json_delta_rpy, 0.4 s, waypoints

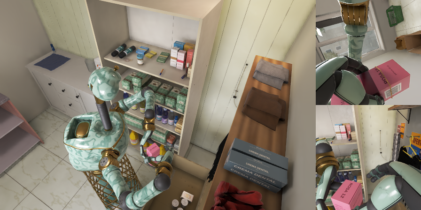R 325 -200 1348, -44 61 -66, 81 59 0, 69, tips 13 -2 105, 18 81 105, 3 81 105. L 295 -163 1273, 52 -67 -53, 79 61 1, 45, tips 13 -12 105, 18 -70 105, 4 -70 105. Camera 299 -619 2098, 3 69 -72, 100 -4 1

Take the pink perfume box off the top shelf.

{"right": {"position": {"x": -1.0, "y": 1.4, "z": 0.6}, "rotation": {"roll": 0.1, "pitch": 0.0, "yaw": 0.0}, "grip": 0.87, "thumb": {"thumb_x": 0.1, "thumb_y": -0.2, "thumb_z": 0.0}, "index": {"index_x": 0.0, "index_y": 0.2, "index_z": 0.0}, "middle": {"middle_x": 0.0, "middle_y": 0.6, "middle_z": 0.0}}, "left": {"position": {"x": -2.6, "y": -7.7, "z": -1.5}, "rotation": {"roll": -0.6, "pitch": 0.2, "yaw": -1.9}, "grip": 0.37, "thumb": {"thumb_x": 0.3, "thumb_y": -15.2, "thumb_z": -2.1}, "index": {"index_x": -0.3, "index_y": 8.8, "index_z": -0.7}, "middle": {"middle_x": 0.0, "middle_y": 6.3, "middle_z": -0.9}}}
